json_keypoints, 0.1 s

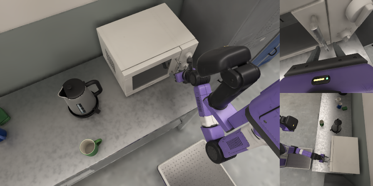R 767 -19 103, 61 -7 -79, -11 -99 0, 52. Camera 367 467 1048, 37 -22 -90, -48 -88 2
{"arm": {"points": [693.8, -10.2, 197.8, 771.2, 16.8, 103.1, 763.0, -54.8, 103.3]}}

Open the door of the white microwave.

{"arm": {"points": [701.9, -11.8, 198.8, 779.1, 15.5, 103.9, 770.9, -56.1, 104.1]}}
